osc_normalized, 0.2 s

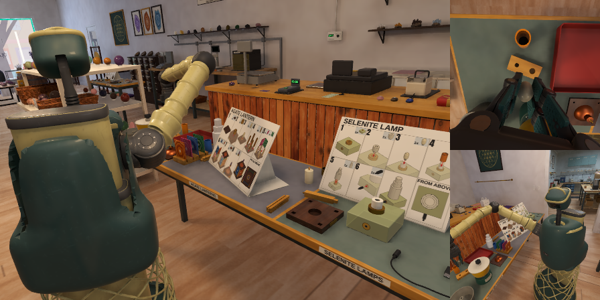R 838 -365 155, 1 0 -100, -98 -21 -1, 22. Base. Camera -1073 -264 593, 91 -21 -35, -25 -97 -7

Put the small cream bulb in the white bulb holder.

[-0.127, 0.020, 0.236, 0.000, 0.000, 0.000, 1.00, 0.000, 0.000, 0.000]
